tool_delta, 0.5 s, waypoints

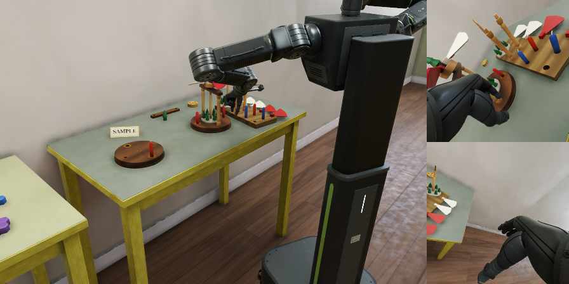R 576 260 1660, 0 100 0, -30 0 96, 81, tips 13 -10 103, 18 89 104, 3 90 105, -11 90 102, -24 88 86. L 94 560 1473, -9 100 -4, 38 0 -93, 18, tips 12 -18 104, 13 -61 106, 5 -37 62, -9 -34 56, -18 -33 50. Base. Camera 1521, 0 44 90, 100 0 0

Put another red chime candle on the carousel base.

R499500500500500500500 L668381475502511528501t500500500i500500500m500501500r500500499l500500500
